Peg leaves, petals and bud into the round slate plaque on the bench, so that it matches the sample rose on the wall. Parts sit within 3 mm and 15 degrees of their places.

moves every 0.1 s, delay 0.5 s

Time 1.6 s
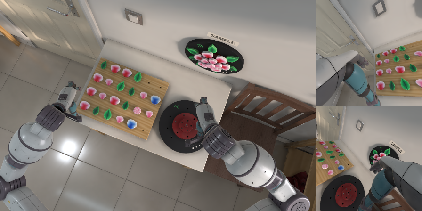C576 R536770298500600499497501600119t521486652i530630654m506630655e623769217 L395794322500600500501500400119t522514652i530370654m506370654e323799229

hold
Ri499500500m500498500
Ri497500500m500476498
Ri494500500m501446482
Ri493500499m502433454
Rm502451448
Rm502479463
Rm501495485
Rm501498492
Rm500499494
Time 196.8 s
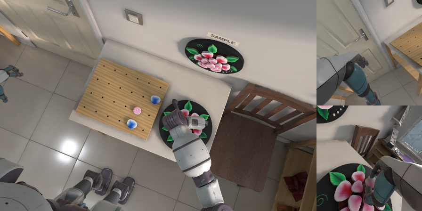C576 R538837302499600499600501496018t524531634i526583635m509555579e552777197 L316794341500600500464500407119t522514652i530370654m506370654e241676246

R500504500t500508497i501492498
R500503500
R500503500
R500504500
R500505500
R500504500e501498502
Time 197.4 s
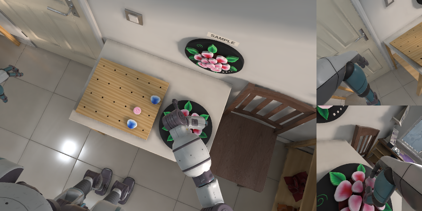C576 R538837303499600499600501496018t524531634i526583635m509555579e552777197 L316794341500600500464500407119t522514652i530370654m506370654e241676246

R500503500
hold
hold
hold
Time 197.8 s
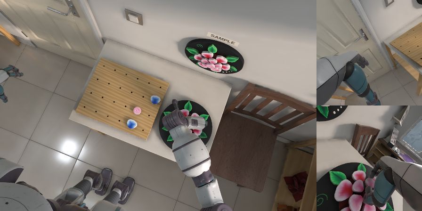C576 R538839302499600499600501496018t524531634i525583636m509555579e552777197 L316794341500600500464500407119t522514652i530370654m506370654e241676246

R500497500
R500494500
R500492500
R500492500499500500500
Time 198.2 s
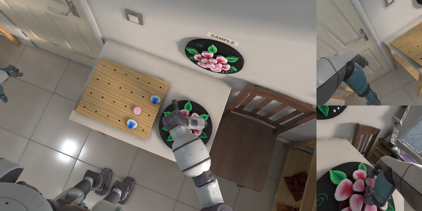C576 R538840303499600499600501496018t524531634i525583636m509555579e552777197 L316794341500600500464500407119t522514652i530370654m506370654e241676246

R500494500
hold
hold
hold
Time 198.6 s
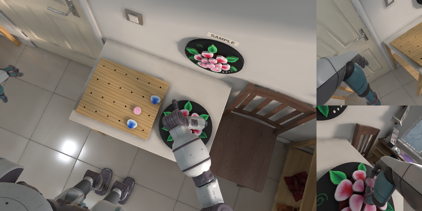C576 R538839303499600499600501496018t524531634i525583636m509555579e552777197 L316794341500600500464500407119t522514652i530370654m506370654e241676246

R500501500
R500503500501500499500
R500504500501501498500
R500503500500501497500
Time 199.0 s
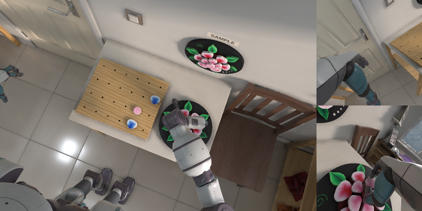C576 R538837302499600498600501496018t524531634i525583636m509555579e553776198 L316794341500600500464500407119t522514652i530370654m506370654e241676246

R500503500500500498500
R500504500
R500505500
R500505500
R500504500
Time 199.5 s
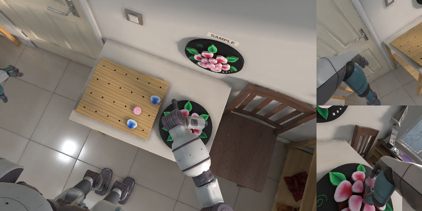C576 R538838303501600499600499495018t524531634i525583636m509555579e552777198 L316794341500600500464500407119t522514652i530370654m506370654e241676246

hold
hold
R500498500
R500495500
